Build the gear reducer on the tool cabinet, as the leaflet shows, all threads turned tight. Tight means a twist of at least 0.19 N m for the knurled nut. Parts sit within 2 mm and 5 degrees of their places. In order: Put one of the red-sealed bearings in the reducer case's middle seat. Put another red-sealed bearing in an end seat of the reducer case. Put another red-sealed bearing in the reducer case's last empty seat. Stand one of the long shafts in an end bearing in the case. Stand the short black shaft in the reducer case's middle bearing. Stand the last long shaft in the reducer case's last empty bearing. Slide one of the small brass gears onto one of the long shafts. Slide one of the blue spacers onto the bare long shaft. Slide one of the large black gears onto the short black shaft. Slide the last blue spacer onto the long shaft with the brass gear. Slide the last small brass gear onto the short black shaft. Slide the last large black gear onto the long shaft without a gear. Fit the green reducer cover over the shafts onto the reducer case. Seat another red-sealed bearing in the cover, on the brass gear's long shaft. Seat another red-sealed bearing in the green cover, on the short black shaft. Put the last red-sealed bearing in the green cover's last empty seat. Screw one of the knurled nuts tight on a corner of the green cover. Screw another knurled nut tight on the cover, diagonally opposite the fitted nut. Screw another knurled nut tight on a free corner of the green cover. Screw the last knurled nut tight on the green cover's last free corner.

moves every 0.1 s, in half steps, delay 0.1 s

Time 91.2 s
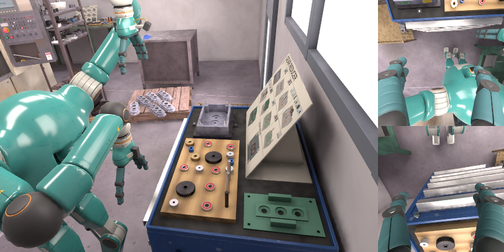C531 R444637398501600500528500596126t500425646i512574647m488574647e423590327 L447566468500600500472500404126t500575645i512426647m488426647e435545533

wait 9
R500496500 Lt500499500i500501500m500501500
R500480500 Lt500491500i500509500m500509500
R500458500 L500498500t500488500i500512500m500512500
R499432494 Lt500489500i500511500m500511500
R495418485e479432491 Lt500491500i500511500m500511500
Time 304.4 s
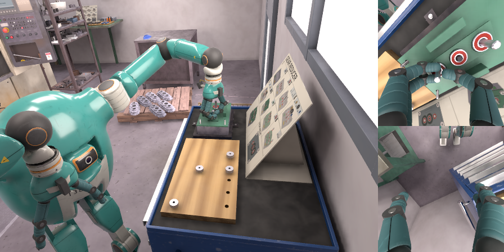C531 R423616349501600500559500581126t500425646i512574647m488574647e369577300 L515628472500600500577500563002t500510628i512491629m488491629e468574531

Li500494503m500494503
Lt500504502
Lt500504502m500495502
Li500496502m500496502
Lt500503502
Lm500497502
Lt500499500i500500501m500500501
L500500500t500496498i500503499m500503499
L500486500t500493497i500505498m500505498
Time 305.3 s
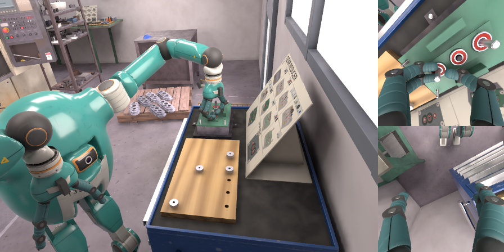C531 R423616349500600500559500581126t500425646i512574647m488574647e369577300 L515628472500600500577501563011t500515629i512487630m488486630e468574531

L500466500t500493496i500506497m500506497
L500446500t500502502i500499501m500499501
L500442500
L500454500
L500472500
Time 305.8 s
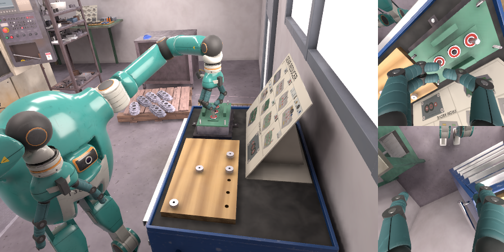C531 R423616349501600500559500581126t500425646i512574647m488574647e369577300 L515617472499600500577501563006t500512629i512489630m488488630e469573530

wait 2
R500500500 L500500500
Lt500503503i500496503m500497503
Lt500517513i500483513m500483513
Lt500539518i500460518m500460518
Lt500551513i500447513m500446513
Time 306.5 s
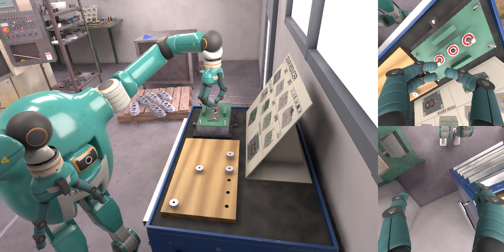C531 R423616349500600500559500581126t500425646i512574647m488574647e369577300 L515614472499600500577501563017t500517634i512484635m488484635e470573530

Lt500542505m500459505
Lt500528498i500475498m500475498
Li500488497m500488497
Lt500506498
Lt500501499i500498499m500498499
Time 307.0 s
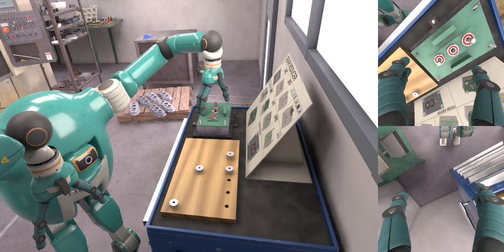C531 R423616349500600500559500581126t500425646i512574647m488574647e369577300 L515614472499600500577501563126t500573646i512430647m488430648e470573530

L502496494t500491500i500509500m500509500
L503490481t500488500i500512500m500512500
L505492470t500488500i500512500m500511500
L508500462t500492499i500511499m500510499
L509508460t500494500i500511500m500511500
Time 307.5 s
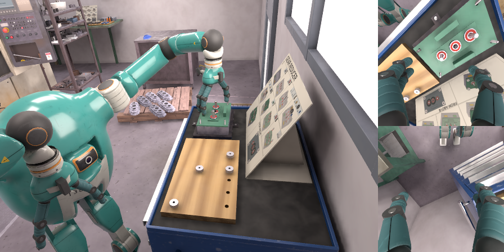C531 R423616349500600500559500581126t500425646i512574647m488574647e369577300 L515613468499600500577501563107t500563646i512439647m488438647e472572527

L507512459t500495500i500512500m500511500
L507512459t500494500i500512500m500512500
L507512459t500493500i500512500m500512500
L509512460500498500500t500492500i500512500m500511500
L508512462t500492500i500512500m500512500
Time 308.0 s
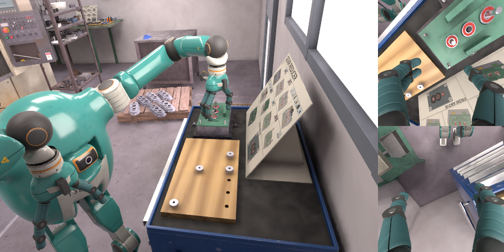C531 R423616349500600500559500581126t500425646i512574647m488574647e369577300 L517616457499600500577501563082t500554646i512455647m488454647e479572520

L507512459t500491500i500512500m500512500
L507512459t500491500i500512500m500512500
L507512459t500491500i500512500m500512500
L508512462t500489500i500505500m500510500
L508512462t500488500i500505500m500506500
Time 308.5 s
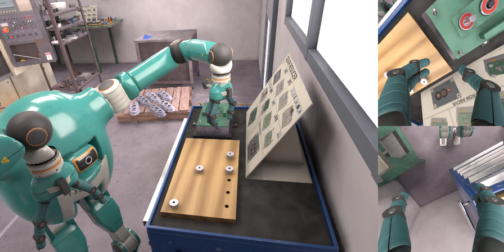C531 R423616349500600500559500581126t500425646i512574647m488574647e369577300 L519619446499600500577501564052t500541646i512472647m488471647e485573512

L507512459t500488500i500503500m500504500
L507512459t500494500i500501500m500501500
L507512459t500489496i500510497m500510497
L509512460t500495500i500501500m500501500
L508512462t500490497i500507498m500507498e515500467
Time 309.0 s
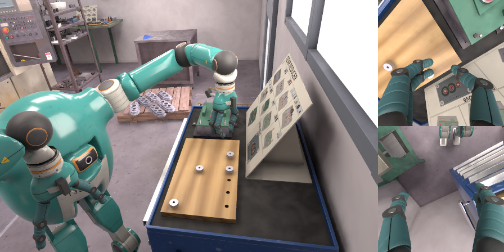C531 R423616349500600500559500581126t500425646i512574647m488574647e369577300 L521622435499600500577501564031t500527645i512478646m488479646e491574503

L506512461500498500500t500482494i500512496m500511496e512496467
L507512459t500501501i500497501m500497501
L508512462
L507510467
L504508476
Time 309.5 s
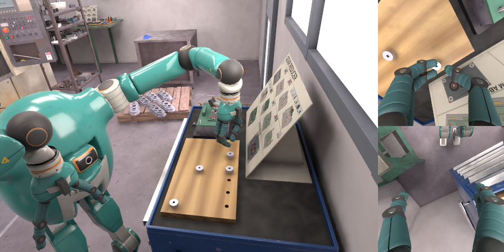C531 R423616349500600500559500581126t500425646i512574647m488574647e370577300 L523626425499600500576500565019t500519644i512482645m488483646e494575494

L500504488
hold
hold
hold
hold
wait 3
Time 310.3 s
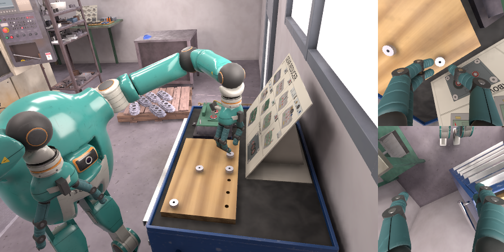C531 R423616349500600500559500581126t500425646i512574647m488574647e369577300 L524627422499600500576500565027t500523646i512478647m488479647e495575491

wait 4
L500520500
L501538498501500498500
L500540500
L500530500
L500516500
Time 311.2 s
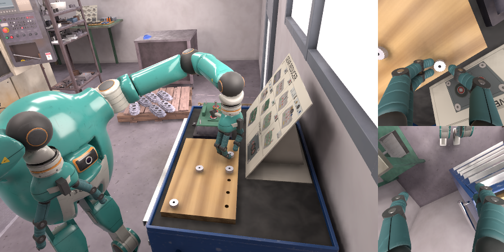C531 R423616349500600500559500581126t500425646i512574647m488574647e369577300 L524634422500600501576500565027t500523646i512478647m488479647e496577491

L500506500
hold
Lt500496500i500504500m500504500
Lt500495500i500505500m500505500
Lt500495500i500505500m500505500
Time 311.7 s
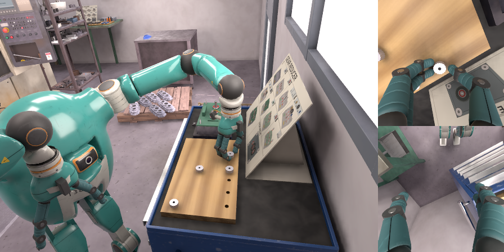C531 R423616349500600500559500581126t500425646i512574647m488574647e369577300 L524635422500600501576500565024t500521646i512480647m488480647e496578491

Lt500495500i500505500m500505500
Lt500495500i500505500m500506500
Lt500498499i500501499m500502499
Lt500494497i500504498m500504498
Lt500490496i500507497m500507497
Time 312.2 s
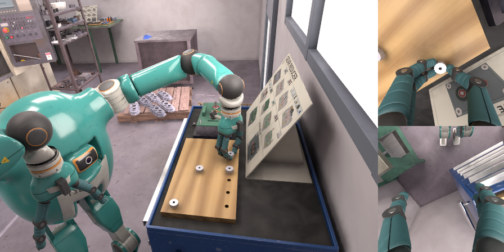C531 R423616349500600500559500581126t500425646i512574647m488574647e369577300 L524635422500600501576500565018t500518646i512483647m488484647e496578491

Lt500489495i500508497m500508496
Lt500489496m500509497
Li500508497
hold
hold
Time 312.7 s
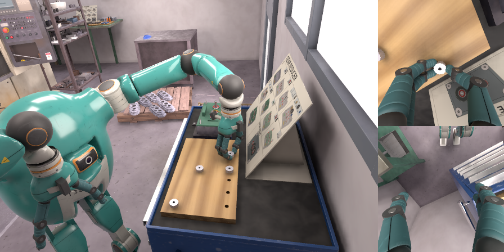C531 R423616349500600500559500581126t500425646i512574647m488574647e370577300 L524635422500600501576500565015t500517645i512484646m488484646e496578491

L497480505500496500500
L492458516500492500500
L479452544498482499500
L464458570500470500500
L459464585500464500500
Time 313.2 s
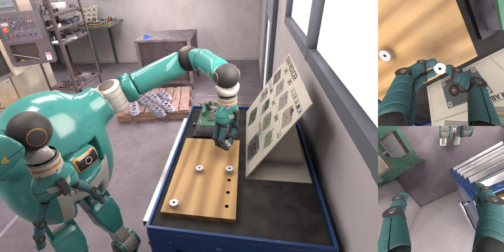C531 R423616349500600500559500581126t500425646i512574647m488574647e369577300 L521627428500600500569500572015t500517645i512484646m488484647e494575496

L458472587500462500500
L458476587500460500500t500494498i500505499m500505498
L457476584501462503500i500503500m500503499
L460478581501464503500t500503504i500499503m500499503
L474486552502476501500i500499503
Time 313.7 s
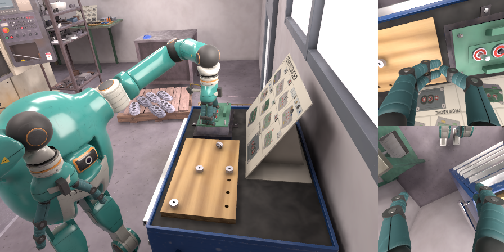C531 R423616349500600500559500581126t500425646i512574647m488574647e369577300 L509619451500600500540500592000t500506641i512492644m488493644e481573518

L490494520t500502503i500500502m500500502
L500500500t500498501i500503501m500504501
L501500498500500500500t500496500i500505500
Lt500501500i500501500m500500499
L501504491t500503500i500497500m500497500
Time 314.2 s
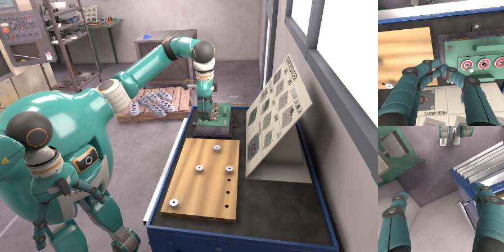C531 R423616349500600500559500581126t500425646i512574647m488574647e369577300 L507618456500600500533500595000t500507645i512494647m488494647e476572523

L507510474t500509500i500491500m500491500
L515516450t500513500i500487500m500486500
L520522432t500513500i500487500m500487500
L523526424500498500500i500491500
L523528424499498502500
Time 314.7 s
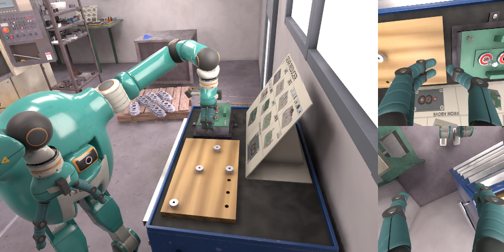C531 R423616349500600500559500581126t500425646i512574647m488574647e370577300 L510622444500600500533499595022t500521645i512481647m488481646e483573516

L518522435m500498500
L513516454
L507508474
hold
hold
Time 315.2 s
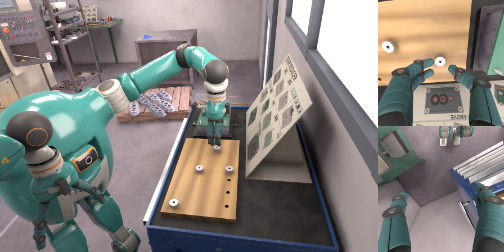C531 R423616349500600500559500581126t500425646i512574647m488574647e370577300 L514627431499600500532500595028t500523645i512478647m488478647e491575503

hold
hold
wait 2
L500520500
L498538499
L497540501
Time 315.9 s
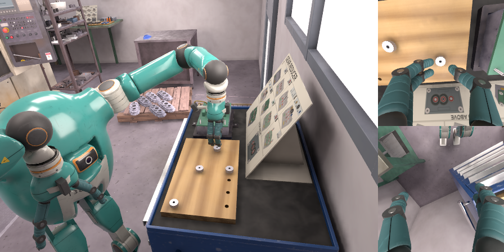C531 R423616349500600500559500581126t500425646i512574647m488574647e369577300 L514628431500600500532500595028t500523645i512478647m488478647e491575503

L500530500
L500518500
L500506500
hold
Lt500496500i500504500m500504500
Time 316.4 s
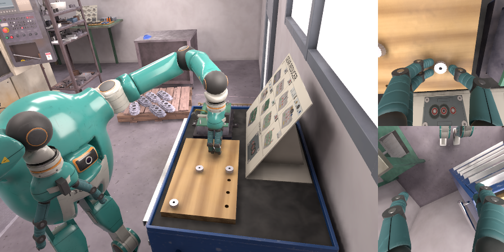C531 R423616349500600500559500581126t500425646i512574647m488574647e369577300 L514635431500600500532500595028t500523645i512478647m488478647e491577503

Li500505500m500505500
Lt500496500i500505500
Lt500496500i500505500m500505500
Lt500496500i500505500m500505500
Lt500501500i500501500m500505500
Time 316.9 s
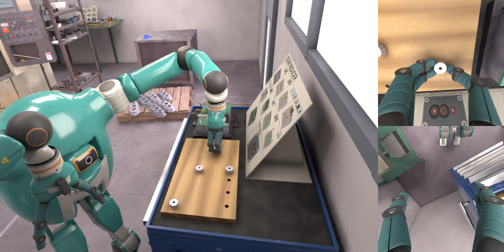C531 R423616349500600500559500581126t500425646i512574647m488574647e369577300 L514635431500600500532500595019t500519645i512483647m488484647e491577503

Lt500498499i500503499m500502499
Lt500492497i500506498m500505498
Lt500486495i500509497m500507497
Lt500489496i500507497m500506497
Li500508497
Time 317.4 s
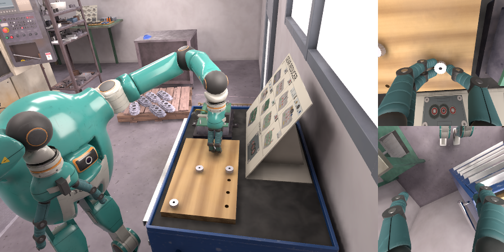C531 R423616349500600500559500581126t500425646i512574647m488574647e370577300 L514635431500600500532500595016t500518645i512484647m488485647e491577503

Lm500507498
Lm500507498
hold
hold
L497482505t500490496i500509497m500508497
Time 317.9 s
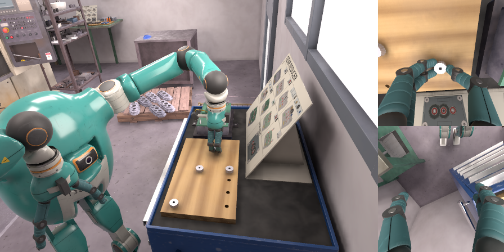C531 R423616349500600500559500581126t500425646i512574647m488574647e370577300 L514635431500600500532500595016t500517645i512484647m488485646e491577503

L496462514500498500500
L488450537500496500500t500489496
L480450564500494500500i500510497m500509497
L474456581500492500500
L472462587500492500500
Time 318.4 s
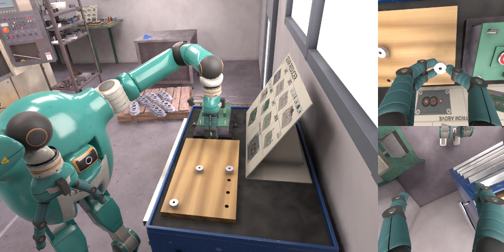C531 R423616349500600500559500581126t500425646i512574647m488574647e369577300 L511624442500600500529500596015t500517645i512484647m488485646e487575510

L472468587502492501500t500488496i500510496
L473470578502492501500
L480476561502494501500
L487484542500496500500t500487495i500510496m500510496
L494494520i500511496
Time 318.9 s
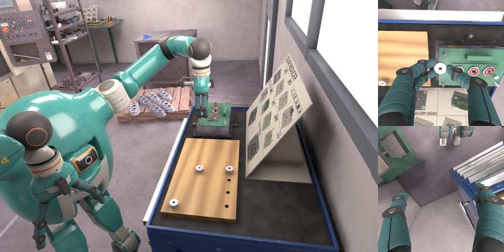C531 R423616349500600500559500581126t500425646i512574647m488574647e369577300 L504616462500600500522500598015t500517645i512484647m488485646e472572527

hold
L500500500
hold
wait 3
L490514501
L479526503
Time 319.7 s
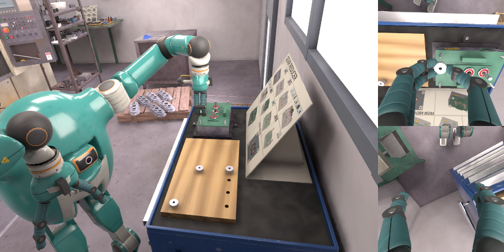C531 R423616349500600500559500581126t500425646i512574647m488574647e369577300 L504616463500600500522500598015t500517645i512485647m488486646e470572529

L483528504
L494522501
L500512500
hold
hold
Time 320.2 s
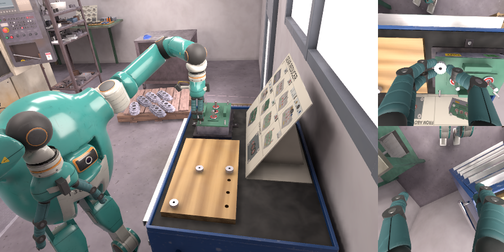C531 R423616349500600500559500581126t500425646i512574647m488574647e370577300 L501622464500600500522500598015t500517645i512485647m488486646e468572531

L500506500
L500512500
L500512500
L500510500
L500506500
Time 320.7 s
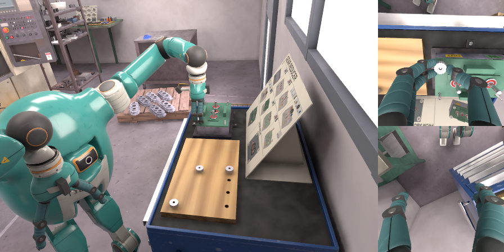C531 R423616349500600500559500581126t500425646i512574647m488574647e370577300 L501624464500600500522500598015t500517645i512485647m488486646e468572531

hold
L500502500
hold
L500502500500504500500t500485494i500512496m500511496
L500502500500524500500t500484493i500513495
L502502501500550500500t500483493m500512496
L502502501500580500500
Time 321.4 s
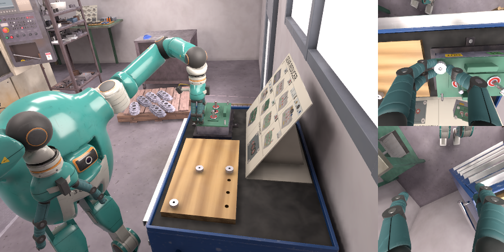C531 R423616349500600500559500581126t500425646i512574647m488574647e369577300 L501624464500600500534500594015t500517645i512485646m488486646e468572531

L501502498500602500500
L501502498500610500500t500484493m500512495e506508499
L501502498500612500500
L501500498501614498500
L501502498501614498500
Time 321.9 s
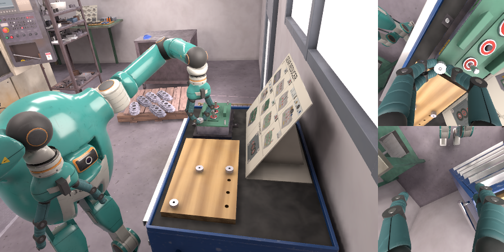C531 R423616349500600500559500581126t500425646i512574647m488574647e370577300 L501624464499600500596501528014t500517645i512485646m488486646e468573531

L501502498500612500500
L501500498500612500500
L501500498500612500500
L499502497500612500500
L499500497500612500500
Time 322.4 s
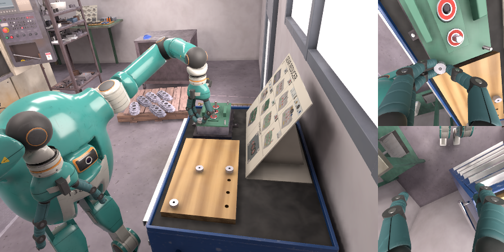C531 R423616349500600500559500581126t500425646i512574647m488574647e370577300 L501624463500600500572501431014t500517645i512485646m488485646e468573531

L499500497500612500500
L498502499500612500500
L498500499498612499500
L498500499499610502500
L498500499499610502500e502506501
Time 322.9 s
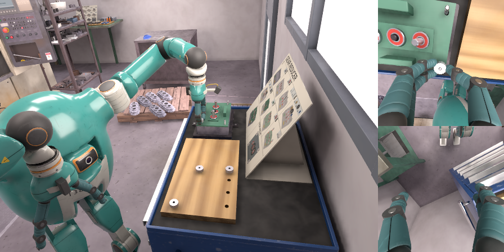C531 R423616349500600500559500581126t500425646i512574647m488574647e370577300 L501624463500600500477500403015t500517645i512485646m488485646e468573531

L498500499500612500500
L498500499498612499500
L500500500500612500500
L500500500500612500500
L500500500500612500500
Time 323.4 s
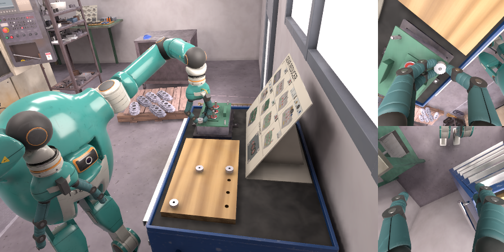C531 R423616349501600500559500581126t500425646i512574647m488574647e370577300 L500624463500600500404500471015t500517645i512485646m488485646e468573531

L499500502500612500500
L500500500500612500500
L500500500500608500500t500488495i500510496m500510496
L500500500499592502500t500496499i500503499m500503499e503508502
L500500500500564500500t500501500i500499500m500499500
